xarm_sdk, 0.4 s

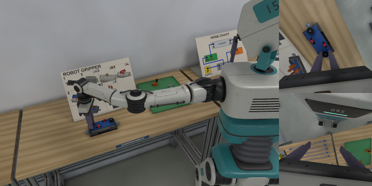R 290 -22 320, 0 0 -100, 0 100 0, 128. L 107 810 53, 0 0 -100, -100 3 0, 25. Base. Camera -736 478 868, 81 5 -59, 3 -100 -5
right.set_servo_cartesian([290.2, -22.1, 320.3, 180.0, 0.0, 180.0])
right.set_gripper_position(850)
left.set_servo_cartesian([106.7, 810.1, 52.8, 180.0, 0.1, -91.5])
left.set_gripper_position(165)
base.move(0.0, 0.0, 0.0)

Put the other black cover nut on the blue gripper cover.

right.set_servo_cartesian([290.3, -21.9, 320.5, 180.0, 0.0, 180.0])
left.set_servo_cartesian([106.7, 810.0, 51.8, 180.0, 0.2, -102.5])
left.set_gripper_position(264)
base.move(0.0, 0.1, 0.0)
